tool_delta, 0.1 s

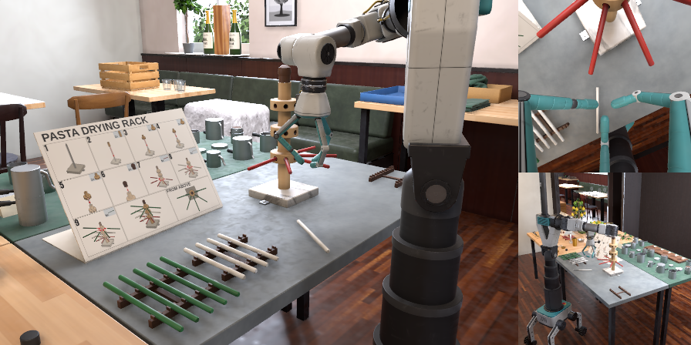R 121 337 1101, -3 100 3, 98 3 -21, 25, tips 0 -19 167, 16 10 167, -16 10 168. Base. Camera 470, 0 29 96, 100 1 0

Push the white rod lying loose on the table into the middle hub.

R467510547499499478500t500500500i500500500m501500500 B500500500
